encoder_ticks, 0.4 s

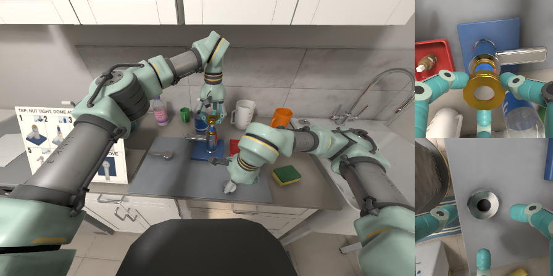R joints 79 32 -74 140 -148 129 -83, 366 -102 95, 21 8 -98, 75 -65 11, 67, tips 0 -42 146, 36 20 147, -36 20 147. L joints 102 -1 -85 55 -127 125 118, 579 -31 210, 1 0 -100, -27 96 -1, 40, tips 0 28 145, 24 -14 146, -25 -14 146. Torso joints 351. Base. Head -1 42. Camera 110 -4 532, 74 -1 -68, -2 -100 0
2944,2408,1211,3639,362,3521,1108,67,0,-42,146,36,20,147,-36,20,147,3209,2040,1081,2669,603,3468,3392,40,0,28,145,24,-14,146,-25,-14,146,351,0,0,2048,2038,2528

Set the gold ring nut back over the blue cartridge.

2943,2410,1211,3639,362,3521,1107,67,0,-42,146,36,20,147,-36,21,147,3204,2030,1078,2651,604,3464,3387,25,0,-2,129,-10,7,123,10,11,120,351,0,0,2048,2038,2528
